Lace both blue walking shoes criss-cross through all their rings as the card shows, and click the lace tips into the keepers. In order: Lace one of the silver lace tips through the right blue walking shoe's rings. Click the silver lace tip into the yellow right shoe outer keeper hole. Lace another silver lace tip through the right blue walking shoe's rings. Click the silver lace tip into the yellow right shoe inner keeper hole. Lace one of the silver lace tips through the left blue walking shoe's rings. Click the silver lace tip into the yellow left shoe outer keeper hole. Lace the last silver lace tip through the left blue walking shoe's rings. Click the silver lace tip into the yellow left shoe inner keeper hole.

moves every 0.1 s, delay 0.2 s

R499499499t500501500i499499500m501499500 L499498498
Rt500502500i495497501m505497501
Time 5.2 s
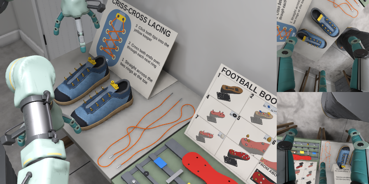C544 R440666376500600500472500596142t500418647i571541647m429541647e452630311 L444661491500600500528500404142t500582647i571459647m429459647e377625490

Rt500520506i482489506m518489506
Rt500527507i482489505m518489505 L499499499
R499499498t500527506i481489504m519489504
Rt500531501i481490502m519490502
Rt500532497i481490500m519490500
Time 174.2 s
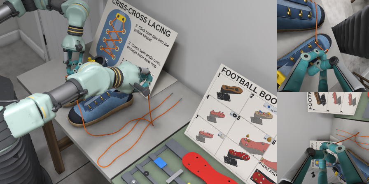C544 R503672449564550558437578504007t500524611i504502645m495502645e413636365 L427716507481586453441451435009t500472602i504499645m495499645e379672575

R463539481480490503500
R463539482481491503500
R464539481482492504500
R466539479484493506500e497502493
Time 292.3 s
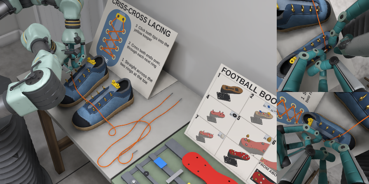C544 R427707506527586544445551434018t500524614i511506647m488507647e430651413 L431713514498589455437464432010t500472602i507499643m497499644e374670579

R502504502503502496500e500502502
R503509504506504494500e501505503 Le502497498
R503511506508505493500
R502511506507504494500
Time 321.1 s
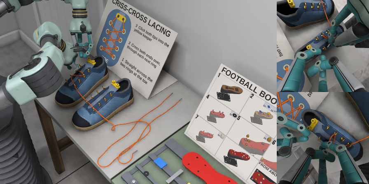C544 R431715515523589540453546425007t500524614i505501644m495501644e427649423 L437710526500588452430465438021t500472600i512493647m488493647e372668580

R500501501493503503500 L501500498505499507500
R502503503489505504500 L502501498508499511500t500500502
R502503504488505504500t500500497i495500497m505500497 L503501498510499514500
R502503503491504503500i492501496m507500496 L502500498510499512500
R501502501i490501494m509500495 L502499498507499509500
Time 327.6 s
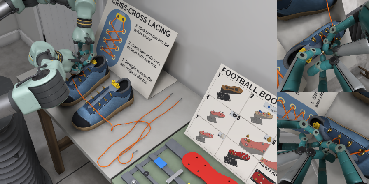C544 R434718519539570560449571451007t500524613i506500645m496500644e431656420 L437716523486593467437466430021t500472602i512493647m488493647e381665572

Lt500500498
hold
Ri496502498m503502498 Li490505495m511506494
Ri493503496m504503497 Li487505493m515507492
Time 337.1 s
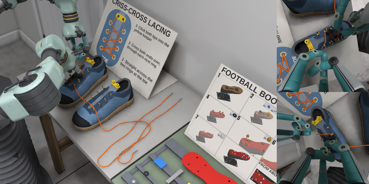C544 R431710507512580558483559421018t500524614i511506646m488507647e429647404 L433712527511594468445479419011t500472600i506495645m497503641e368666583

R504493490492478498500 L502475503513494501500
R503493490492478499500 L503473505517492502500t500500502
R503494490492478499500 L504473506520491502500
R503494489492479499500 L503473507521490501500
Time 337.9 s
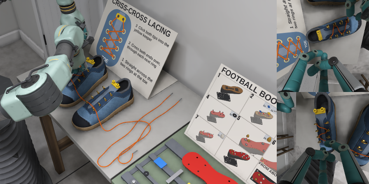C544 R433706500489591541529542414018t500524614i511506646m488507647e429648405 L435697532513599501460506408011t500472601i506495645m497503642e371649574

R502494493494484499500 L503477506517492499500
R501496495 L503480505515493499500t500500501
R500497497498495500500 L502484504512495499500
L500490502508497499500t500500502
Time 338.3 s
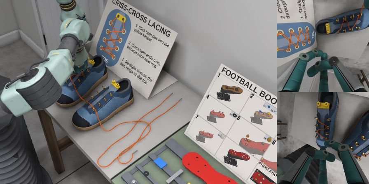C544 R434704497482594531547535419018t500524615i511506646m488507647e429647410 L436689535512596523470526408011t500472600i506495645m497503642e373638565

L500494501
L499497500502499500500
Lt500500498
hold
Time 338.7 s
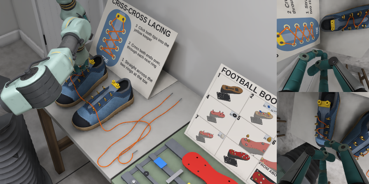C544 R434704497482594529550534420018t500524614i511506646m488507647e428646411 L437686536512594532473534410011t500472602i506495645m497503642e374633561

L499499499
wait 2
Lt500500501
hold
R499500499 Lt500500502
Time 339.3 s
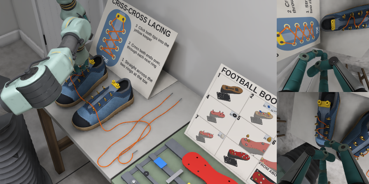C544 R434704497482594529549534420018t500524614i511506646m488507647e428646411 L437686536512594533473535410011t500472601i506495645m497503642e374633560

hold
hold
Lt500500498
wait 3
Li506498501m492491505
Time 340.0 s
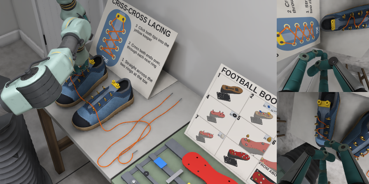C544 R434704497482594529549534420018t500524614i511506646m488507647e428646411 L437686536512594532473535410011t500472600i506495645m497503642e374633560

Lt500500501
hold
Lt500500502
hold
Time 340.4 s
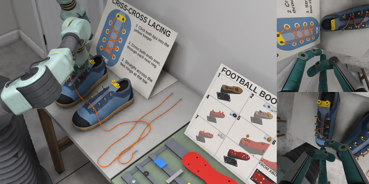C544 R434704497482594529549534420018t500524615i511506646m488507647e428646411 L437686536512594532473535410018t500472601i510494646m491495646e374633560

Lm499499500
Lt500500498
hold
hold
hold
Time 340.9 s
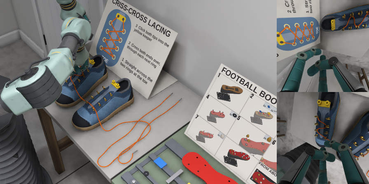C544 R434704497482594529549534420018t500524614i511506646m488507647e428646411 L437686536512594532473535410021t500472601i512493646m488493646e374633560

hold
L498499499498500499500t500500501
L498499498495500497500
L497500498490499495500t500500502
L496500498486499492500
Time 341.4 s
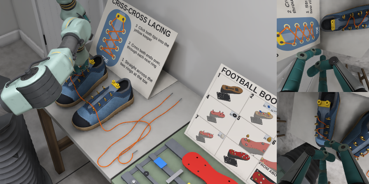C544 R435704497482594529549534420018t500524614i511506646m488507647e428646411 L437686536512594532474534410021t500472601i512493646m488493646e374633560

L495501498483499491500
L494502498481498490500t500500498
L494503498480498490500
L494504497479498490500
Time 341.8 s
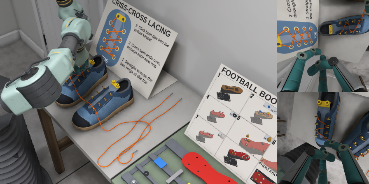C544 R434704497482594529549534420018t500524615i511506646m488507647e428646411 L436687535520597517477521405021t500472602i512493646m488493646e370638568

L494505497479498490500
L494506497479499490500
L494508497478499491500t500500501
L494509497478499492500
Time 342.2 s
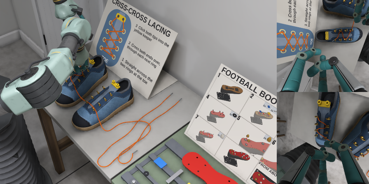C544 R434704497482594529549534420018t500524614i511506646m488507647e428646411 L435689534531595494481501402021t500472600i512493646m488493646e364648579

L494510496478499492500t500500502
L494511496478499493500
L494513496478499493500
L494514496478499494500t500500498
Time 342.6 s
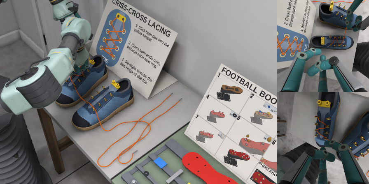C544 R434704497482594529549534420018t500524614i511506646m488507647e428646411 L433692533540587472481478404021t500472602i512493646m488493646e357660588

L494516496478499494500
L494517496478500494500t500501498
L495518497477500494500
L495519497477501494500t500500501
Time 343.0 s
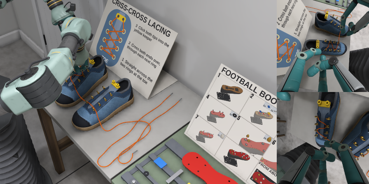C544 R434704497482594529549534420018t500524614i511506646m488507647e428646411 L432697531546575452480456413021t500472600i512493646m488493646e348672594

L495520497477501495500
L495521497478501495500
L496522497480501496500t500500501
L497522498482501496500t500500501
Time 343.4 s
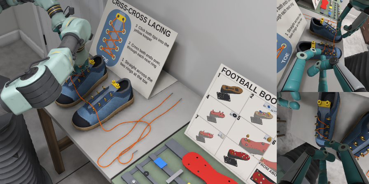C544 R434704497482594529549534420018t500524614i511506646m488507647e428646411 L430703530549557434476436427021t500472601i512493646m488493646e340684597

L498520498486501497500
L498517498491501498500t500500498
L498514497494501499500
L498512497
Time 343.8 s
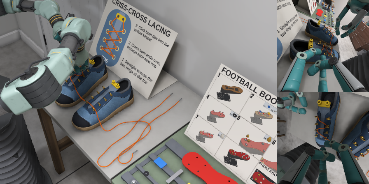C544 R434704497482594529549534420018t500524615i511506646m488507647e428646411 L430710529550541424472424441021t500472602i512493646m488493646e334692598

L498509498498500500500
L499506498499500500500t500500501
L499503499
Lt500500502
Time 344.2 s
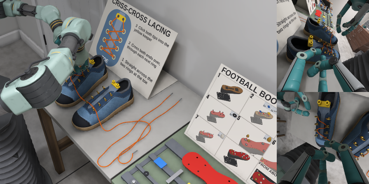C544 R434704497482594529549534420018t500524614i511506646m488507647e428646411 L429714529550537422471422445021t500472600i512493646m488493646e333696598

hold
hold
hold
Lt500500498
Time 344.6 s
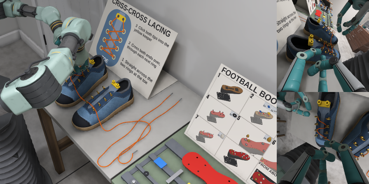C544 R434704497482594529549534420018t500524615i511506646m488507647e428646411 L429715529550537422471422445021t500472602i512493646m488493646e333696597

L499500498500499498500
L499502498499497495500
L499505497498495490500
L499508497497494486500
L501509496498494487500t500500501
L502508496498495490500t500500502
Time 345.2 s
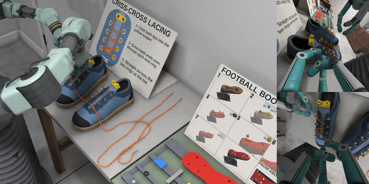C544 R434704497482594529549534420018t500524614i511506646m488507647e428646411 L429716529554534423469422445021t500472600i512493646m488493646e331697598

L504505495
L505504494
L505503494
L504502495t500500498
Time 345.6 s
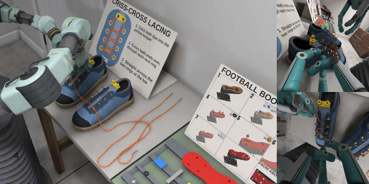C544 R434704497482594529549534420018t500524614i511506646m488507647e428646411 L430719528562525425463425445021t500472602i512493646m488493646e328702597

L503501496
hold
hold
hold
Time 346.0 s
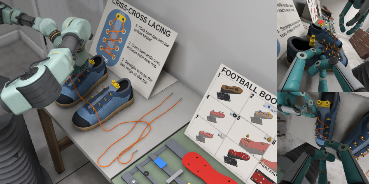C544 R435704497482594529549534420018t500524615i511506646m488507647e428647411 L432720527562524425463425445021t500472601i512493646m488493646e330703597

Lt500500501
L500499498t500500502
L501499498
L502499498
L501499498
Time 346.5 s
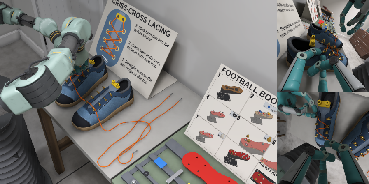C544 R434704497482594529549534420018t500524614i511506646m488507647e428646411 L432720526562524425463425445021t500472602i512493646m488493646e330703597

Lt500500498
Lm500498501
Lm499498502
Li500500501m499497502
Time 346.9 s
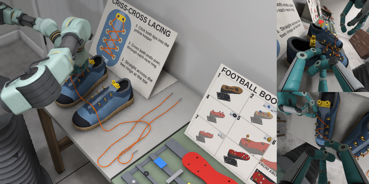C544 R434704497482594529550534420018t500524614i511506646m488507647e428646411 L433721526562524425463425445020t500472601i512493646m489494646e331703597

Lm498496502
Lt500500501m497495502
Lt500500502m496494502
L499499499i501500499
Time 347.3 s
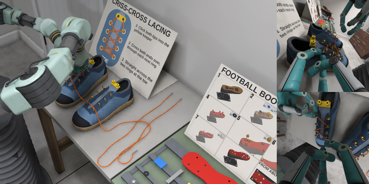C544 R434704497482594529550534420018t500524615i511506646m488507647e428647411 L433720526562524425463425445020t500472600i512493647m489494647e331703597

L499498499499498502500m495494502
L498499499497496504500m495494502
L498499499495494508500t500500498m495495502
L497499499492492511500i500500501
L497499499492491512500m497498502
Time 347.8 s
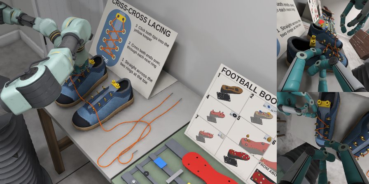C544 R434704497482594529549534420018t500524614i511506646m488507647e428647411 L432720526563524426465424445022t500472602i512493646m488492647e330703597

L498499498492491510500m500502501
L498498498495494507500m503506499
Lt500500501m506509497
L499498499m505506497
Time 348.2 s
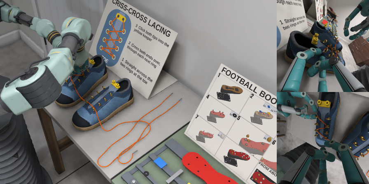C544 R434704497482594529549534420018t500524615i511506646m488507647e428647411 L432721527566526429478417449025t500472600i512493647m485489648e329699598

Lt500500502m501500499
Lm499497501
hold
Lm499498500
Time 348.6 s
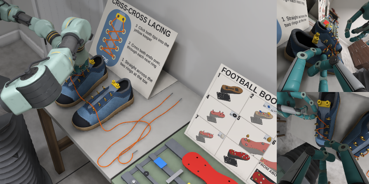C544 R434704497482594529549534420018t500524614i511506646m488507647e428646411 L432721527567527431484414451019t500472601i512493647m490497646e329698598

Lt500500498
hold
L500499498
L500500498
L501500498
L501500498t500500501
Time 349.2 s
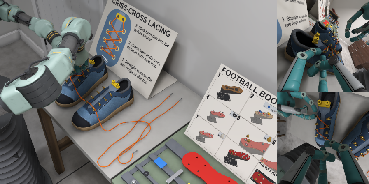C544 R434704497482594529549534420018t500524614i511506646m488507647e428646411 L432721527567527431484414451021t500472600i512493647m489494646e329698598

L501500498499500500500
Lt500500502
Li500499499
hold
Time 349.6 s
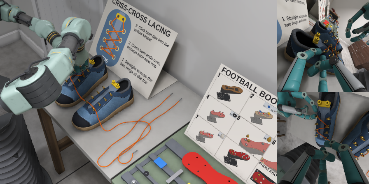C544 R434704497482594529549534420018t500524615i511506646m488507647e428646411 L432721527568527431484414451021t500472601i512494647m488494646e329699598

Lt500500498i500498500
Li500497501
Li500497502m499499501
hold
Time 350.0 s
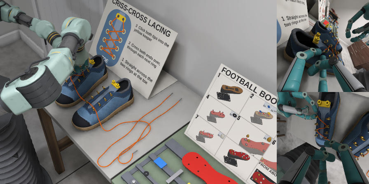C544 R434704497482594529549534420018t500524614i511506646m488507647e428647411 L432721526567526431484414452020t500472602i511494646m489494646e329699598

L500500498501498499500i501497502
L500501497502495496500t500500501i502497502
L499500496502495495500i503497503m501500500
Lt500500502i504496502
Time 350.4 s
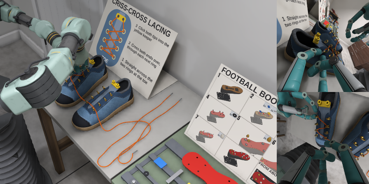C544 R434704497482594529549534420018t500524614i511506646m488507647e428647411 L432721527568526432484414451021t500472600i511494647m488493647e329699598

Lm501499500
Li504495501m500499500
Lt500500498i504495500
Li503495500m498499500
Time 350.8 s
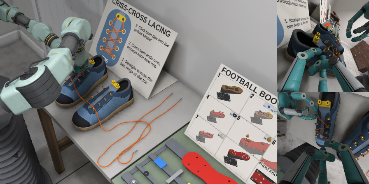C544 R434704497482594529549534420018t500524615i511506646m488507647e428647411 L432722526572524435483415450021t500472603i512493647m489493647e328698598

Li491504496m509506496
Li487507495m512508494
Lm511507495
Lt500500501
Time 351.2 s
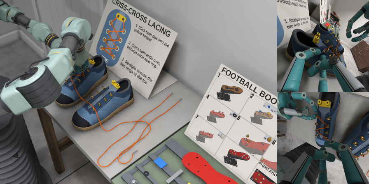C544 R434704497482594529549534420018t500524614i511506646m488507647e428647411 L432722526572524435483415450017t500472600i510493645m493496645e329698598

hold
Lt500500502
hold
hold
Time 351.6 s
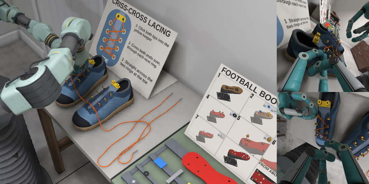C544 R434704497482594529549534420018t500524615i511506646m488507647e428646411 L432722526572524435483415450011t500472601i507497644m495500644e329698598

Lt500500498
hold
hold
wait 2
Lt500500501
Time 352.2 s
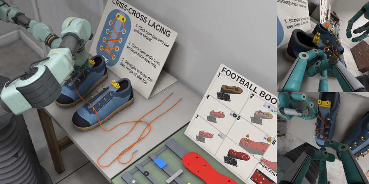C544 R434704497482594529549534420018t500524614i511506646m488507647e428646411 L432722526572524435483415450011t500472601i507497644m495500644e329698598

Li494501498m507501497
Lt500500502i494502498m504499498
Li495502498m503499499
hold
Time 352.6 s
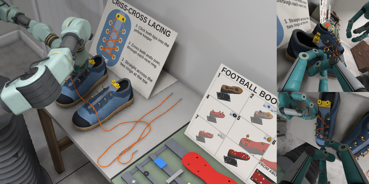C544 R434704497482594529549534420018t500524614i511506646m488507647e428646411 L432722526572524435483415450011t500472601i507497644m495500644e329698598

Lt500500498
hold
Lt500501498i496501498
hold
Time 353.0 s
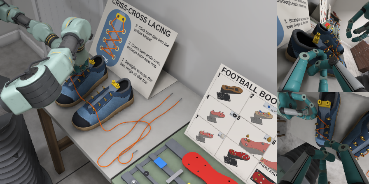C544 R434704497482594529549534420018t500524615i511506646m488507647e428646411 L432722526572524435483415450012t500472601i506497645m494500644e329698598

hold
Lt500500501
hold
Lt500499502
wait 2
Lt500500498
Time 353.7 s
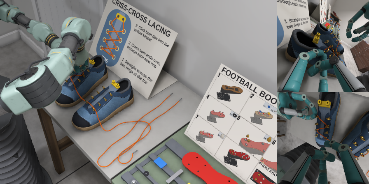C544 R434704497482594529549534420018t500524615i511506646m488507647e428646411 L432722526572524435483415450011t500472601i506497645m494500644e329698598

Lt500501498i504497502m496494503
hold
hold
hold
Lt500500501m496497501
